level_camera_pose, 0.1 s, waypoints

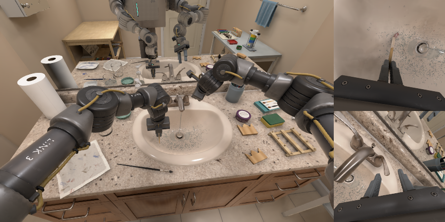R 157 461 612, -5 74 67, 47 -57 67, 45. L -43 637 469, 0 100 7, 99 0 11, 6. Base. Head -5 44. Camera 1462, 0 70 71, 100 0 0
R539615403495574567547443567045 L489659367500600507599500511006 B500500500 E500500

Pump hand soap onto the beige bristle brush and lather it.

R539615403495574567548443567045 L489659359499600507599500511000 B500500501 E502500
